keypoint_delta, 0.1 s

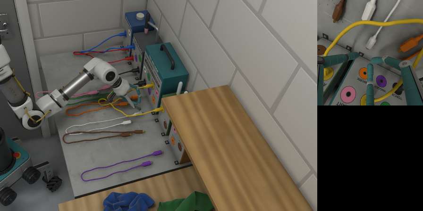R 62 1294 1132, 53 83 18, -32 0 95, 23, tips 0 -36 199, 7 4 199, -8 5 200. Base. Camera 1372, 10 75 65, 99 -13 0

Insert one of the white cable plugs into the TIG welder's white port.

R499521500503499495501499504t500500500i499500499m500499500 B500500500
